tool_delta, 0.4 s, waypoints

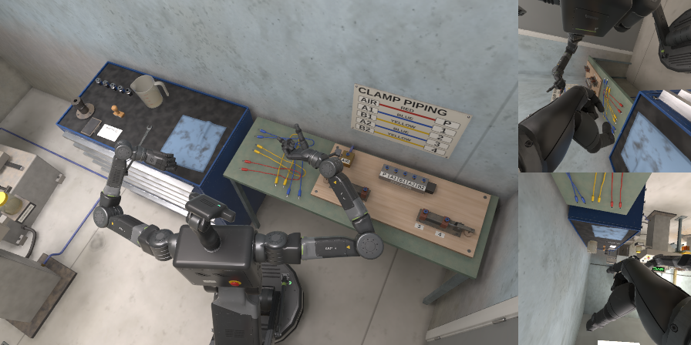R -92 1222 811, -47 -48 74, -67 74 6, 72, tips 15 -12 123, 16 105 124, 6 43 74, -10 40 66, -21 39 60. L -618 1377 816, 39 79 48, -78 0 63, 11, tips 17 -28 107, 18 -66 107, 6 -44 75, -10 -40 66, -21 -39 60. Base. Camera 1594, -15 87 46, 99 16 0

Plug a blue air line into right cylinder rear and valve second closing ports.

R541494492530558590499t500500500i500500500m500500500r500500501l501500499 L500500500500500500501t500500499i500500500m500500500r499500499l500500500
